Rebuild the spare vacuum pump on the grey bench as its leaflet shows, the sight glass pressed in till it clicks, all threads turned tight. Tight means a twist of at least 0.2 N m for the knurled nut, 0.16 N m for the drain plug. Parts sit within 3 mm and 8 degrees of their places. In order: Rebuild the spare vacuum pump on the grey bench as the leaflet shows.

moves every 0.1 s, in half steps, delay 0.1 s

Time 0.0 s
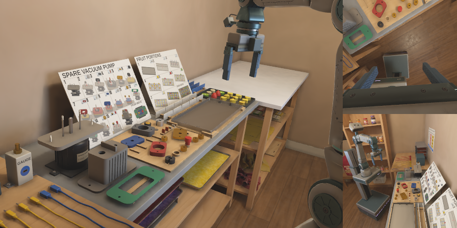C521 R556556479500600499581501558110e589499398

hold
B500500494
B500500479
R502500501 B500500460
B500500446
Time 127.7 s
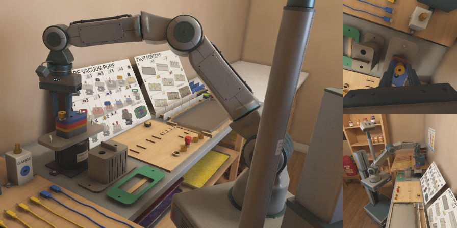C521 R424596473501600499400501494032e511528468

R500500500500386500500
R500500500500386500500
R500500500499386502500
R502500501500392500500
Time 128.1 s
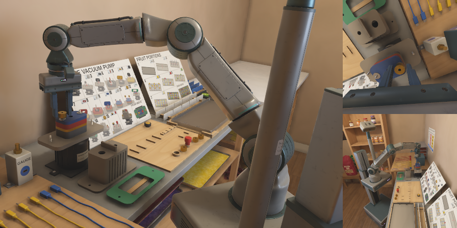C521 R424596472501600500437500422032e511530473

R502500501500430500500
hold
hold
hold
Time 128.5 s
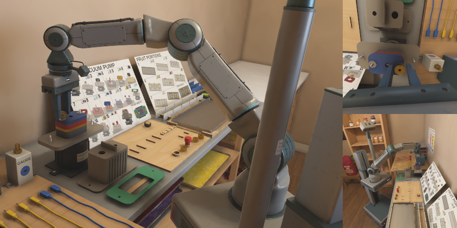C521 R424596473501600500464500407032e512531475

R500498500500500500468
hold
hold
hold
R500500500500526500500
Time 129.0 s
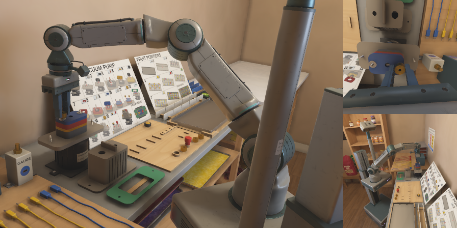C521 R424596473501600500464500407025e512531475

R500500500500568500500
R500500500500600500500
R500500500500612500500
R500500500500616500500
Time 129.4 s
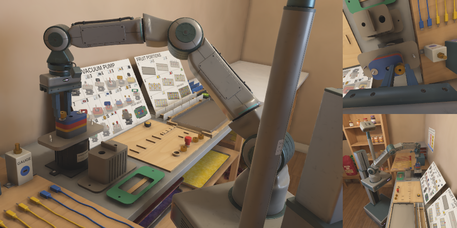C521 R424596473501600499429500429025e511529472

R500500500500616500500
R500500500500614500500
R500500500500614500500
R500500500500614500500
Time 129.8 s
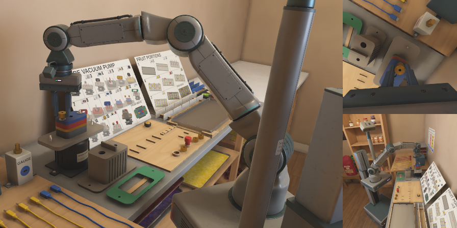C521 R424596473501600499401501514025e511527466

R500500500500614500500
R500500500500614500500
R502500501500614500500
R502500501500614500500
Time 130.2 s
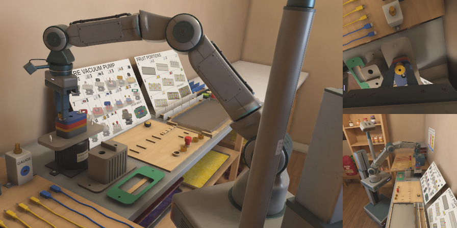C521 R424596473500600499443501582025e511525462

R502500501500614500500
R502500501500614500500
R502500501500616500500
R502500501500616500500
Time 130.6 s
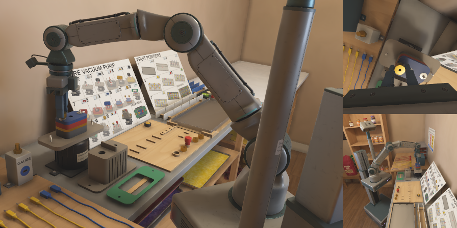C521 R424596473500600499511501599025e510524458

R503500499500614500500
R503500499500614500500
R503500499500614500500
R501500498500614500500
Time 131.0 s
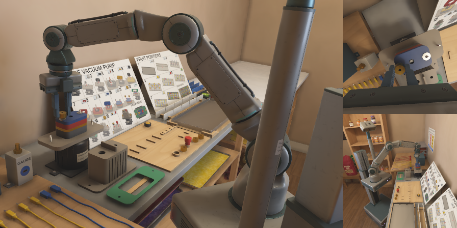C521 R424596473500600500586500550025e509524452

R501500498500614500500
R501500498500614500500
R501500498500614500500
R501500498500614500500
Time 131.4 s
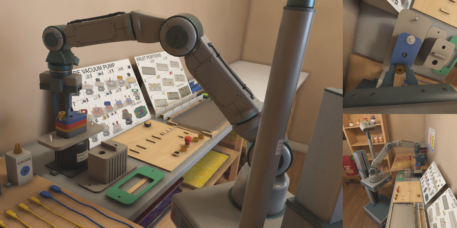C521 R424596473501600500596500471025e507524448

R500500500500614500500
R500500500500614500500
R500500500500616500500
R500500500500590500500
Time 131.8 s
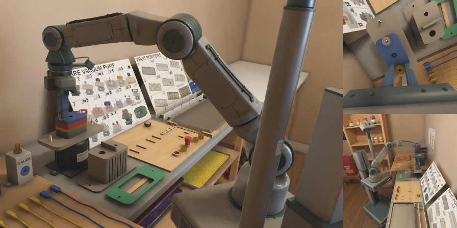C521 R424596473501600500544499410025e506525443

R500500500500546500500
hold
hold
R500500500500500500510
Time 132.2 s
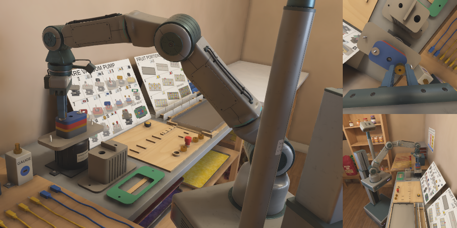C521 R424596473501600500515500401025e505525442

R500500500500500500507
hold
hold
R500498500500492500500
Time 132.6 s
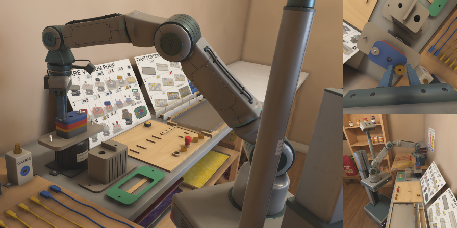C521 R424596473501600500515500401032e505525442

R500498500500454500500
R500500500500412500500
R502500501499390502500
R502500501499386502500
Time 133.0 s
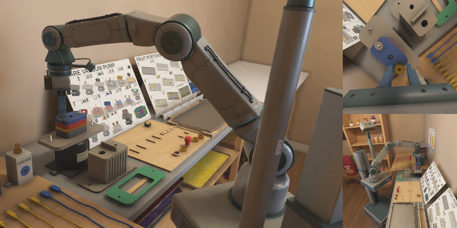C521 R424596473501600500554499416032e507525445

R500498500500386500500
R500500500500386500500
R500500500500386500500
R502500501500386500500
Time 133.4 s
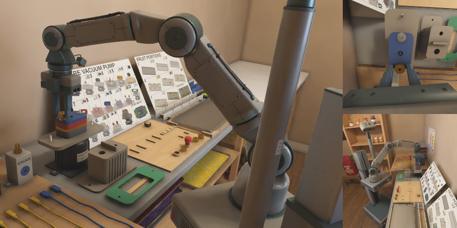C521 R424596473500600500598500482032e508524450

R500500500500386500500
R500500500500386500500
R500500500500386500500
R500500500500386500500
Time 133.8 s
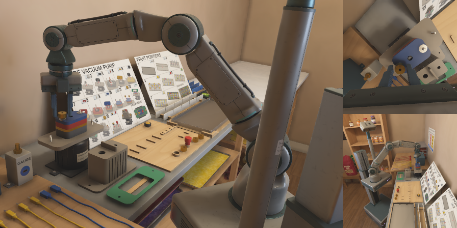C521 R424596473500600500586500551032e509524453

R500500500500386500500
R500500500500386500500
R500500500500386500500
R500500500500386500500
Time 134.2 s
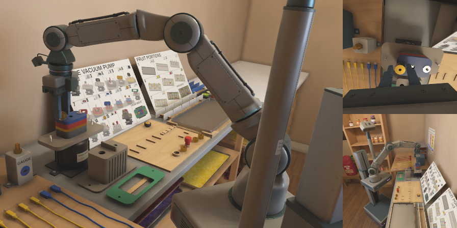C521 R424596473500600499511501599032e510525459

R502500501500386500500
R502498501500386500500
R500498500500384500500
R500500500500384500500
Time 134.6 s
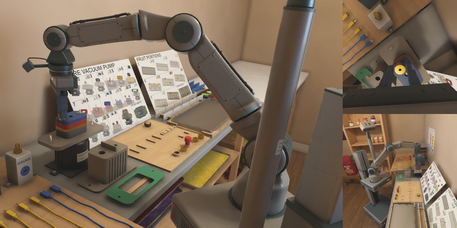C521 R424596473501600499435501576032e511526464

R500502500500386500500
R501500498500386500500
R501498498500386500500
R502500501500386500500
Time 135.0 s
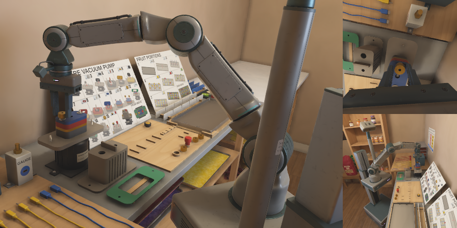C521 R424596473501600499400501503032e511528468

R502500501500386500500
R500500500499386502500
R500500500499386502500
R500500500500394500500
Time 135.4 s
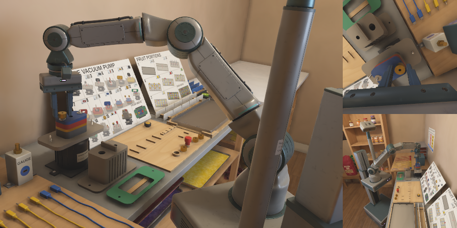C521 R424596472501600499429500429032e512530473

R500500500500432500500
R500498500500472500500
R502500501
hold
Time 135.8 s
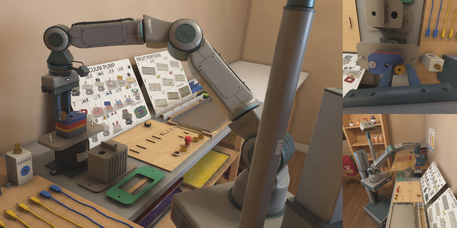C521 R424596473501600500464500407032e512531475

R500500500500502500468
hold
hold
hold
hold
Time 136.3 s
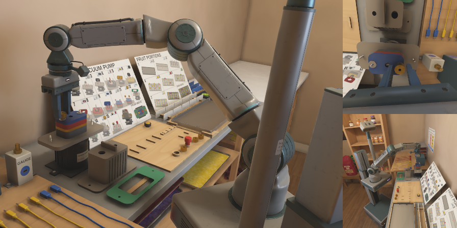C521 R424596473501600500463500407032e511531475

hold
hold
hold
R500500500500508500500
R500500500500546500500
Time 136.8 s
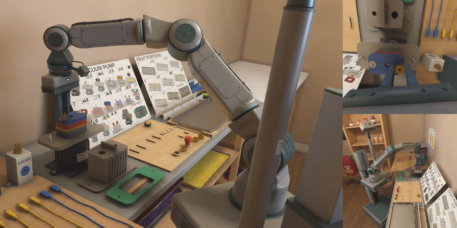C521 R424596473501600500461500408025e511531475

R500500500500586500500
R500500500500608500500
R500500500500614500500
R500500500500614500500
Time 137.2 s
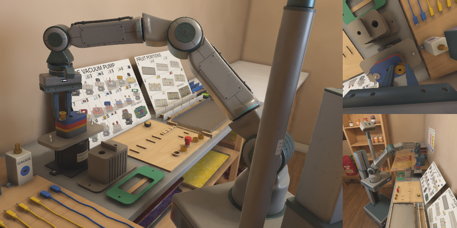C521 R424596473501600499411501454025e511529471

R500500500500614500500
R500500500500614500500
R500500500500614500500
R500500500500614500500
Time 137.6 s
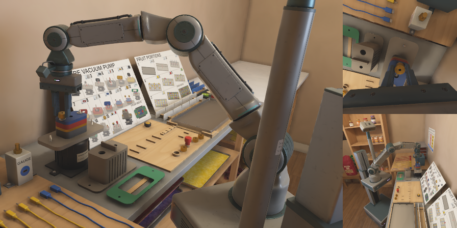C521 R424596473501600499406501534025e511527466

R500500500500616500500
R500500500501616498500
R500500500501614498500
R500500500500614500500
